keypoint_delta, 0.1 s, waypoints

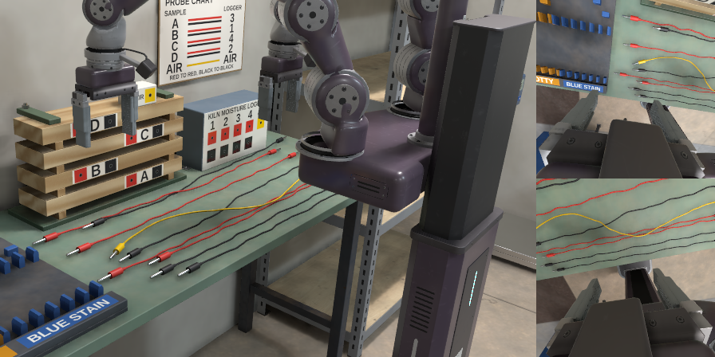R 52 386 1401, 0 100 0, 60 0 80, 94. L -263 371 1109, 0 100 0, 60 0 80, 94. Base. Camera 651, 3 37 93, 100 -7 0

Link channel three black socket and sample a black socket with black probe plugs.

R500521500499500500499500500 L500522500499500499499500499
